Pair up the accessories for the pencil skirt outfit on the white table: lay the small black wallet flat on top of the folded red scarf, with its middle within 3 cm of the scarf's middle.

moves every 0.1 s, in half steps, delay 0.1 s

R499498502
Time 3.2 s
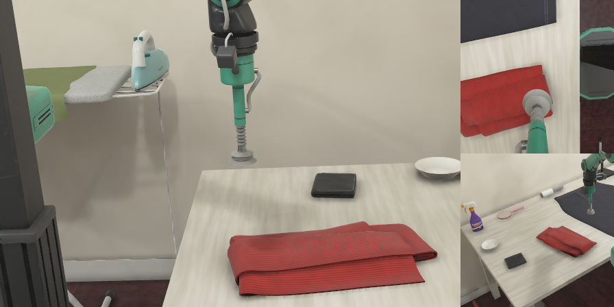C519 R502596517500600500400500507040e436489542

R504500513499498498500
R511502532499492498500
R520506557499486496500
R529508575498482494500
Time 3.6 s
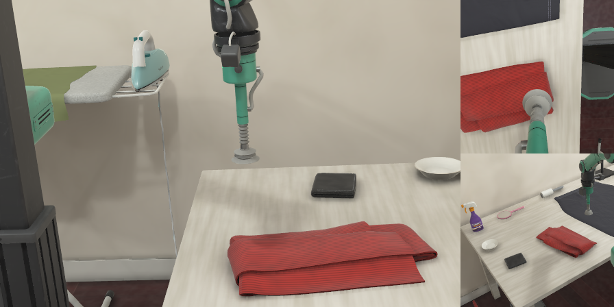C519 R503596522501600500400501504040e437489543

R535510588498478494500
R540510597498476492500
R542514603498476492500
R542516604500476492500
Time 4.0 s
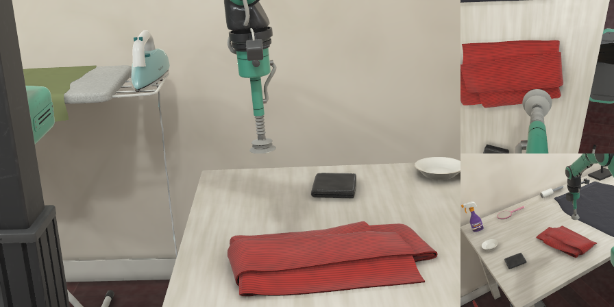C519 R511598541506600499401505487040e439489551

R542516604500476492500
R542516603502476491500
R540520603502478491500
R539522601502478491500
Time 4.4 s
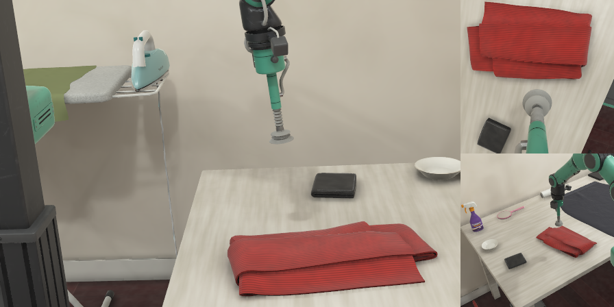C519 R520602563511599500405511470040e444493560

R541522601502480491500
R541524601502480491500
R541528601502482491500
R540532597502482491500
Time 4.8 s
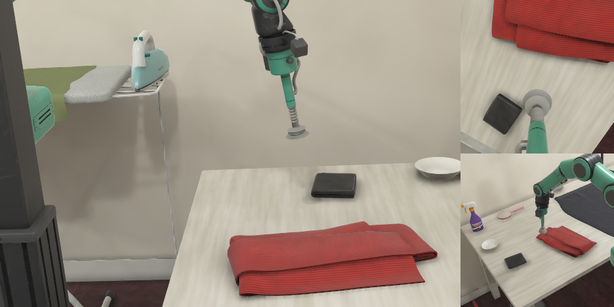C519 R529608584516599502411515456040e449499569

R540538597504484491500
R539542593504484491500
R536550590504486491500
R532560584502486493500
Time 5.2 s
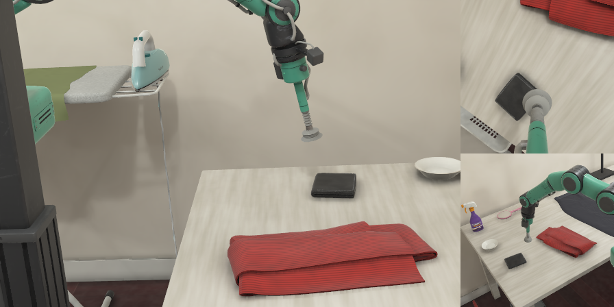C519 R537617605521598506418521446040e455511579

R526566570503490495500
R520568550501492498500
R513560532
R504548515501498498500
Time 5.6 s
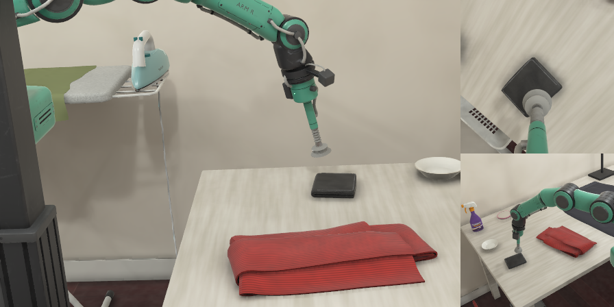C519 R543631618522597508423523441040e460528586

R501528504
R500510500
hold
hold
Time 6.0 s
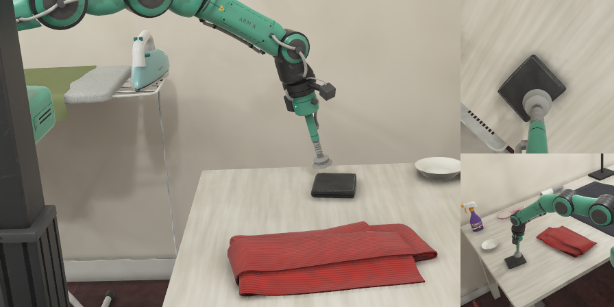C519 R543636620523597509423524440040e461535588

hold
hold
hold
R498496499
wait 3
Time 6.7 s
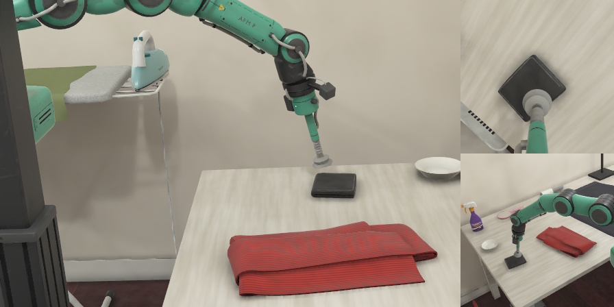C519 R543636619523597509423524441040e461534588

R499512504
R502528508
R504542507500498500500
R508546506
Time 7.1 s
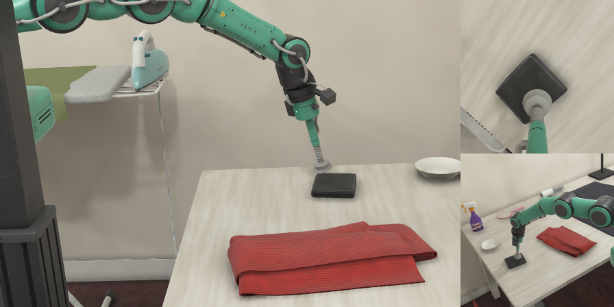C519 R544640620523597509423523440040e461538588

R509544504
R507536504
R505526503
R502520501
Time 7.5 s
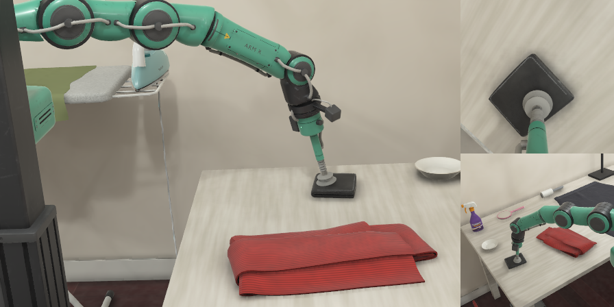C519 R546649621523597509424524440040e462550588

hold
R496508499
R496504499
R496504499500500500460
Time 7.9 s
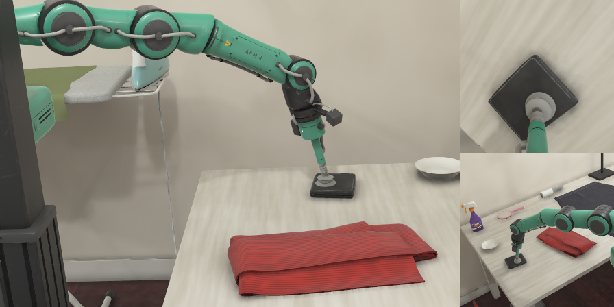C519 R547651622523597509424524440040e462554588

hold
hold
hold
hold
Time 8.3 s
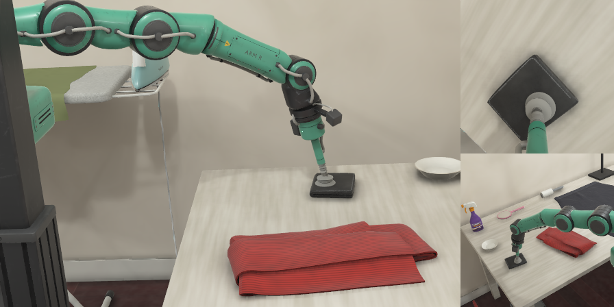C519 R546651621523597509424523440000e462555588

hold
hold
hold
hold
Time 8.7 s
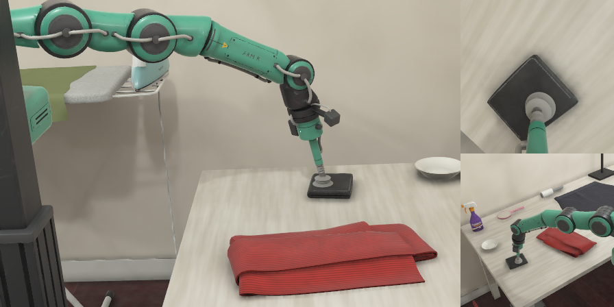C519 R545651621522597509423523440000e462556588

hold
hold
R508484500
R508462492501502498500
R504444472501506498500
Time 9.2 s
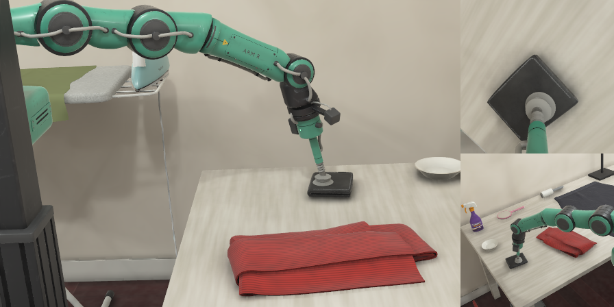C519 R545648621523597509424523440000e462554588

R496442449499508498500
R491444426499512498500
R489452412500514500500
R489462401500516500500
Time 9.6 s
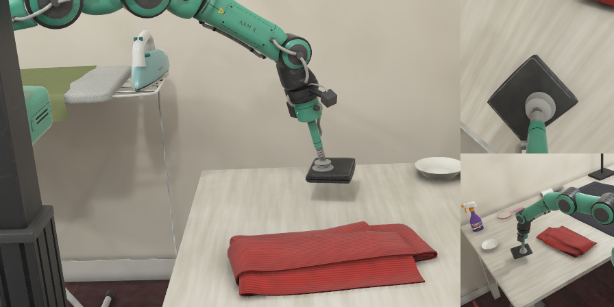C519 R544636608524597507419524446000e462535584

R488470399500518500500
R486478398499518498500
R487484396499518498500
R487488396499520498500
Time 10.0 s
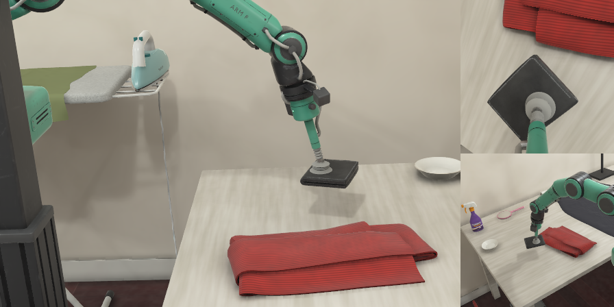C519 R540630586524597505413524457000e460521573

R487492396499520498500
R487496394498520499500
R487502394498520501500
R487508394499522498500
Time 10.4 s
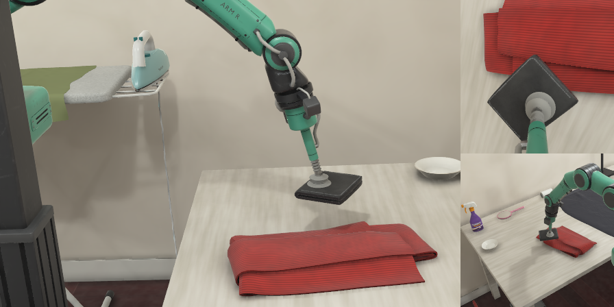C519 R537628563524597501408523470000e458515562

R488514398499522498500
R488526414498518499500
R492536434498512499500
R497540461499508496500
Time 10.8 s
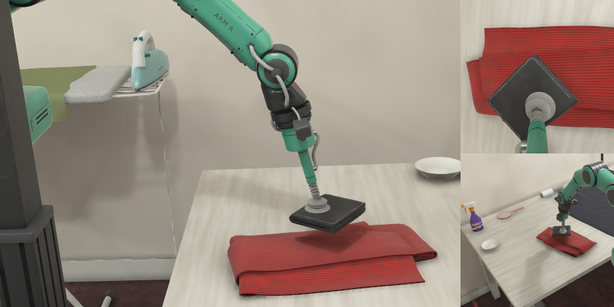C519 R534632543523597498404523483000e458515552

R501540481
R502534493
R502524499
hold
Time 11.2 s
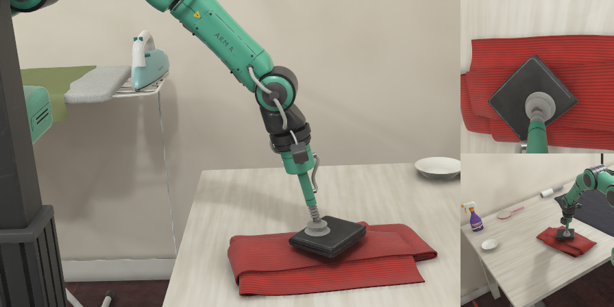C519 R534640538524597497404523486000e459521549

R502508501499500496500
hold
hold
hold
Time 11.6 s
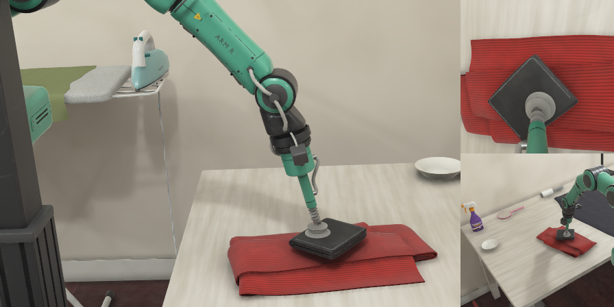C519 R534640538524597496404523486000e460521549

hold
R505504503
R507506504
R507506504
hold
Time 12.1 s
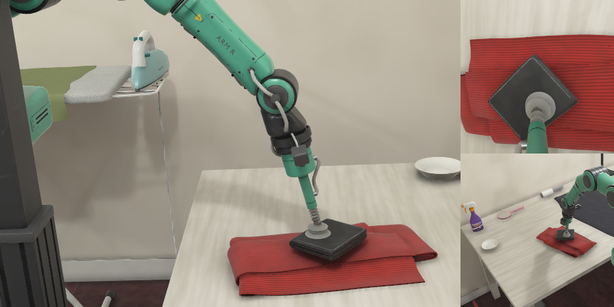C519 R534641538524597496404523486000e460522549

hold
hold
R502504501499500498530
R502504501
hold
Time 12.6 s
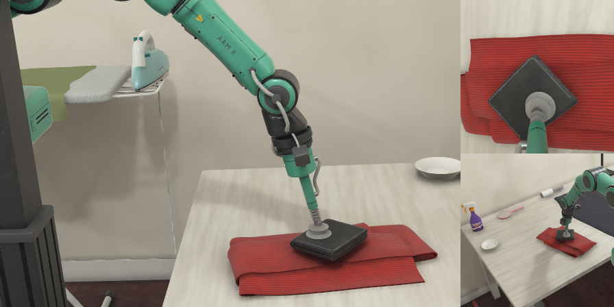C519 R534641539524597496404523486000e460522549

hold
R501498502
R494484502
R488468503
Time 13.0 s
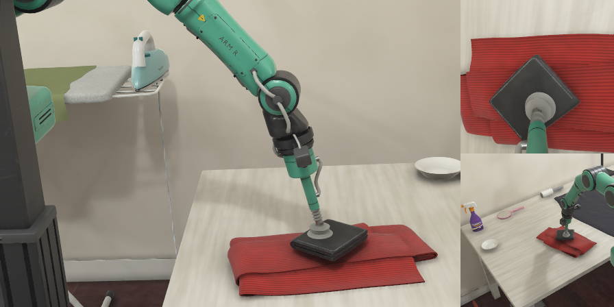C519 R535641539524597496404524485040e460521549

R481448505
R473432506
R464418506
R458416508
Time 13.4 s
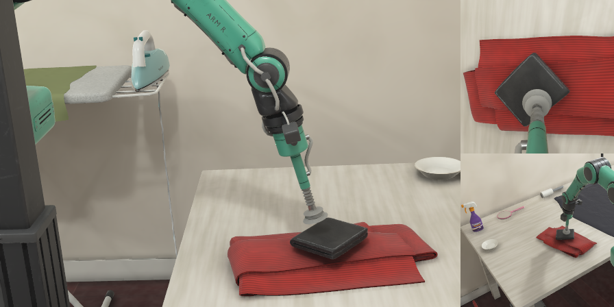C519 R530630539525597496404524485040e455512550

R460424507
R463438508
R471454506
R479468506501500502500
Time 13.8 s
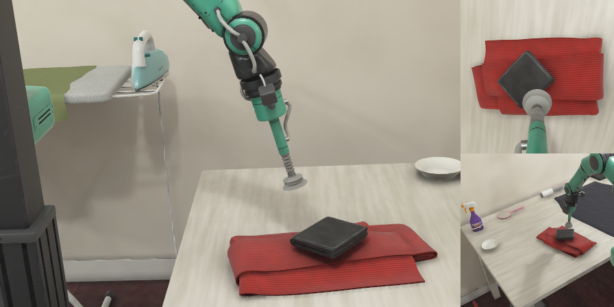C519 R522615540525597496404525485040e446498552

R488484503
hold
hold
hold
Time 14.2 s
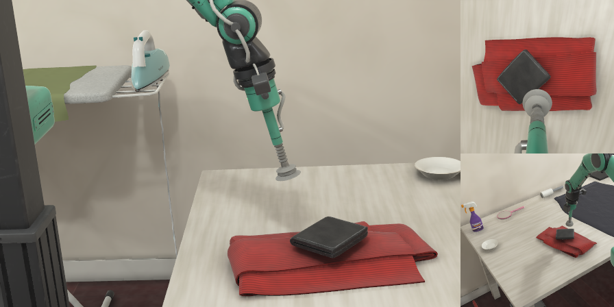C519 R520612541525597496404524486040e443495552

hold
hold
R496496501
R494494502
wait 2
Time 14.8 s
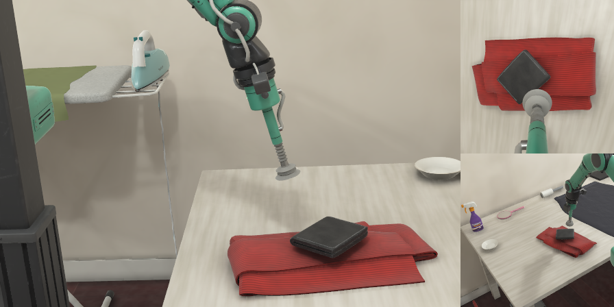C519 R520611541525597496404524486040e442494552

hold
hold
hold
hold
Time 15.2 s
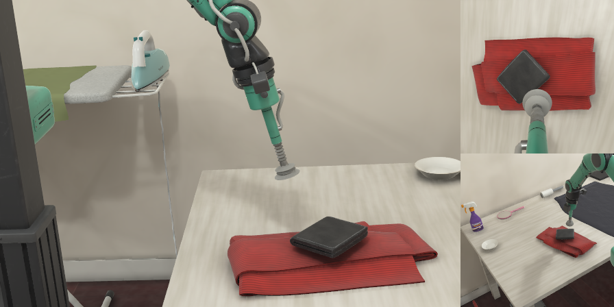C519 R520611541525597496404524486040e442494552

hold
hold
hold
hold
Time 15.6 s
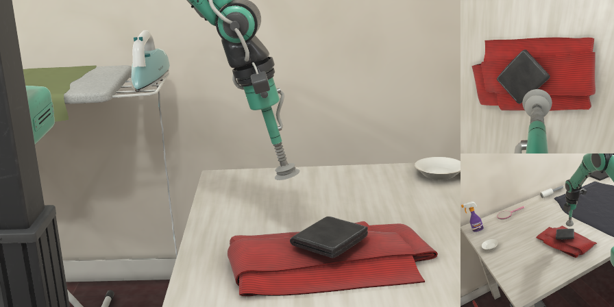C519 R520611541525597496404524486040e442494552

done
